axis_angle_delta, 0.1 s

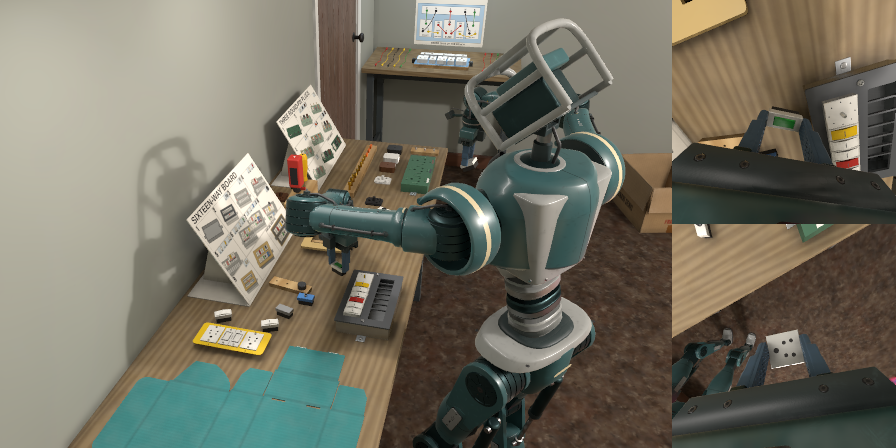R 555 -393 213, 2 1 -100, 43 -90 0, 44. L 490 181 76, 0 -1 -100, -99 -16 0, 44. Base. Camera -600 961 1047, 69 -49 -53, -59 -81 -2

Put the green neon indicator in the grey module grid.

right position: 0.0 0.0 0.0; rotation: -0.92 -0.38 0.03 0.1; gripper: 3.0
left position: -4.5 -0.3 1.7; rotation: 0.03 0.07 1.00 8.0; gripper: 3.0
